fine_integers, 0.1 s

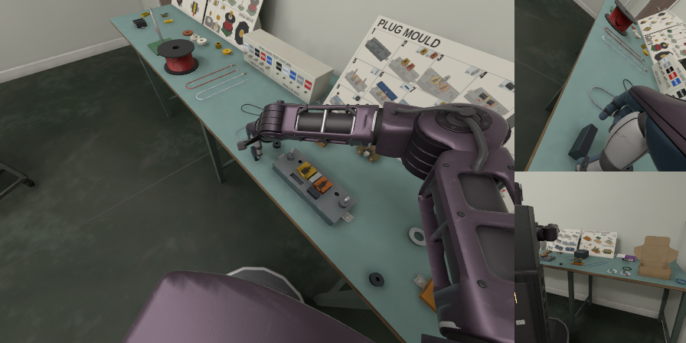R 469 188 44, 0 0 -100, 70 71 0, 37, tips 13 5 104, 12 73 105, 5 37 62, -8 33 56, -18 32 50. Base. Camera 116 27 499, 50 22 -84, 40 -92 0
46903,18842,4414,-11901,-29068,24,3712,1272,534,10444,1221,7332,10537,532,3680,6197,-816,3329,5570,-1789,3235,4967,0,0,0

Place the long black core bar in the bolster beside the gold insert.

46911,18833,2816,-11960,-29040,11,3709,1271,512,10448,1216,7349,10536,533,3706,6204,-818,3332,5584,-1750,3234,4881,4,9,-1
